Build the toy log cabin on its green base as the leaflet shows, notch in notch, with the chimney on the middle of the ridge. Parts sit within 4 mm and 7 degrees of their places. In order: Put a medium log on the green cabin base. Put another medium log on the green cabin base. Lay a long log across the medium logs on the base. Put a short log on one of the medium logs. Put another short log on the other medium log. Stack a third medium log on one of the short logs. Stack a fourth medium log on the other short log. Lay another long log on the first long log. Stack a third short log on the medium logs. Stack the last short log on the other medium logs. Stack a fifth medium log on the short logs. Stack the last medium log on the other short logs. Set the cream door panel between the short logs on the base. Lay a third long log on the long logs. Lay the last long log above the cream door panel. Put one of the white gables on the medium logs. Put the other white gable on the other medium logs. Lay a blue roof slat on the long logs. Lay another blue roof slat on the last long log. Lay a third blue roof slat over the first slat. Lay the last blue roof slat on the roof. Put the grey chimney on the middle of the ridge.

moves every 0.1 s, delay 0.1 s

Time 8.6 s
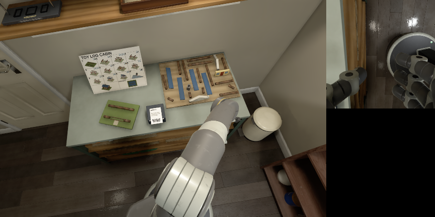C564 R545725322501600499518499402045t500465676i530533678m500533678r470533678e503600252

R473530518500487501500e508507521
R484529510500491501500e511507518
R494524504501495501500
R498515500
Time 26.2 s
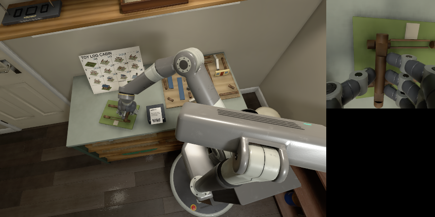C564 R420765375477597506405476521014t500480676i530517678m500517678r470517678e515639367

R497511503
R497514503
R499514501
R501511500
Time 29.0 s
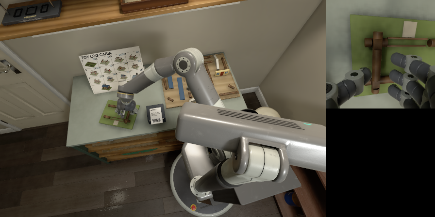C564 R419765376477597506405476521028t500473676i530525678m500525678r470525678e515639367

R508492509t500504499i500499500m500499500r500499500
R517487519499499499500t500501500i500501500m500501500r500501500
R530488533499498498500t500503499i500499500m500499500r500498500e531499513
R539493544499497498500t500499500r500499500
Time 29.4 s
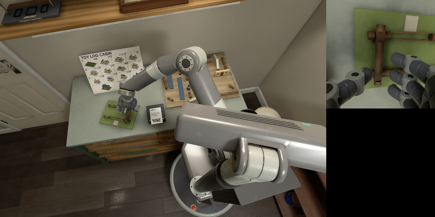C564 R423761380477597506405477521026t500475676i530524678m500524678r470524678e519637368

R544497549499496497500
R544499549499495497500
R543500548499495496500
R544501549499495496500
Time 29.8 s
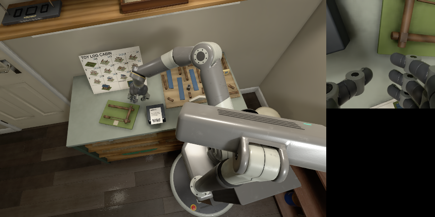C564 R441759401481598503403480515026t500475675i530524678m500524678r470524678e535639375

R544500549500494496500e526512512
R544500549500494496500
R544500549500495495500
R544501549500495495500
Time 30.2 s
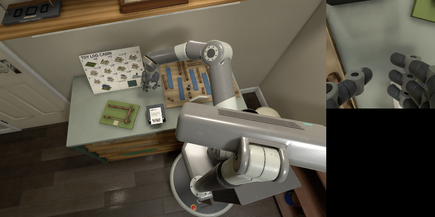C564 R461759424486599501401486506026t500474675i530524678m500524678r470524678e546644380

R544500549500494496500
R544500548500494496500
R544500549500495496500e507519510
R543501548501496496500e505522511
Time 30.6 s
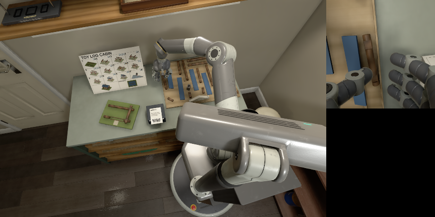C564 R478759443491600500400491499026t500474675i530524678m500524678r470524678e551650384

R543502548501496496500e501524510
R542504547501496496500e497527510
R537507541501496497500
R529512533501497498500
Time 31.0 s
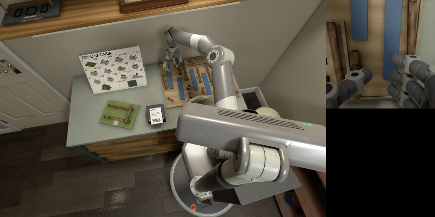C564 R500760468498600499400498491026t500474675i530524678m500524678r470524678e552662389

R518516520
R507518509
R501512502501500499500
R499504500
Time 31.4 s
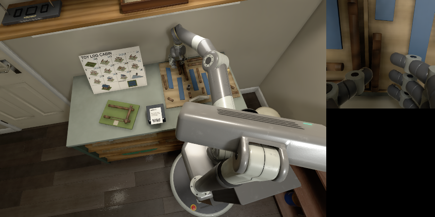C564 R509767478499600499401499488026t500474675i530524678m500524678r470524678e550672392

hold
hold
R500500500
R500501500
R500507501
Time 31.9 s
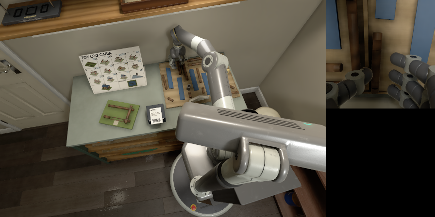C564 R508768478500600500401500488026t500474675i530524678m500524678r470524678e550673392

R500514502
R500517501
R499515500
R497509499
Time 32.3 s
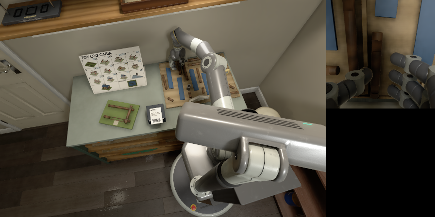C564 R508773478500600500401500488026t500474675i530524678m500524678r470524678e549676393

R494502500
R491499500
R489500499
R490501498
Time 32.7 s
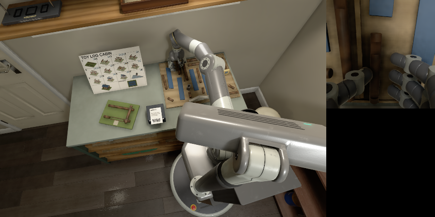C564 R506775478500600500401500488026t500474675i530524678m500524678r470524678e547678393

R492501499
R499501500
R505503501
R507505501
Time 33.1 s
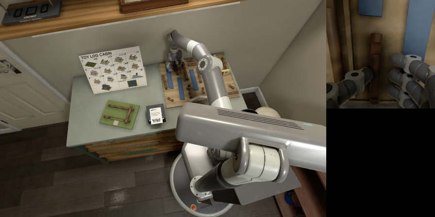C564 R503776478500600500401500488026t500474675i530524678m500524678r470524678e545679393

R504506500
hold
R500501500
hold
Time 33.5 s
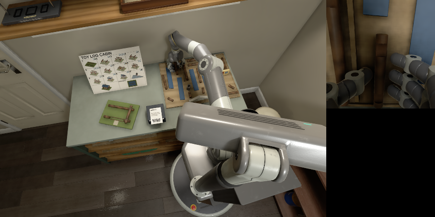C564 R505778478500600500401500488026t500474675i530524678m500524678r470524678e546679393

R501500500t500504500i500496500m500496500r500495500
hold
Ri500496500m500495500
Rt500504500i500496500m500495500r500496500
Rt500504500i500496500
